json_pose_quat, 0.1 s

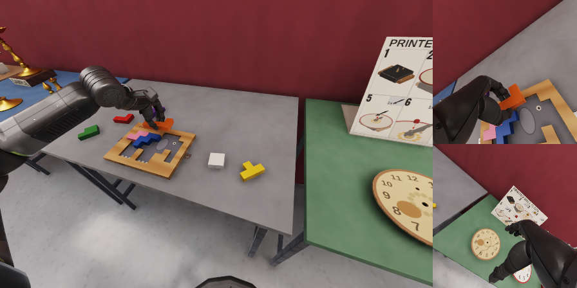R 366 -344 1094, 0 0 -100, 100 0 0, 96, tips 15 -12 123, 21 106 124, 4 106 125, -13 107 122, -28 104 102. L 564 384 840, 0 0 -100, -99 -11 0, 19, tips 15 -29 124, 24 -63 126, 6 -64 125, -10 -43 56, -22 -42 51. Base. Head 17 33. Camera 204 27 1198, 63 25 -73, 29 -95 -7
{"right": {"position": [0.366, -0.344, 1.094], "rotation": [0.002, -0.706, -0.708, 0.000], "gripper": 0.096, "thumb": [0.015, -0.012, 0.123], "index": [0.021, 0.106, 0.124], "middle": [0.004, 0.106, 0.125], "ring": [-0.013, 0.107, 0.122], "little": [-0.028, 0.104, 0.102]}, "left": {"position": [0.564, 0.384, 0.840], "rotation": [0.001, 0.745, -0.667, 0.000], "gripper": 0.019, "thumb": [0.015, -0.029, 0.124], "index": [0.024, -0.063, 0.126], "middle": [0.006, -0.064, 0.125], "ring": [-0.010, -0.043, 0.056], "little": [-0.022, -0.042, 0.051]}, "base": [0.000, 0.000, 0.000], "head": [0.302, 0.580]}

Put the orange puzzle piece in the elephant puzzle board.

{"right": {"position": [0.366, -0.344, 1.093]}, "left": {"position": [0.512, 0.386, 0.834], "rotation": [0.005, 0.712, -0.702, -0.002], "gripper": 0.004, "thumb": [0.017, -0.046, 0.119], "index": [0.022, -0.054, 0.123], "middle": [0.005, -0.056, 0.122], "little": [-0.021, -0.042, 0.051]}}
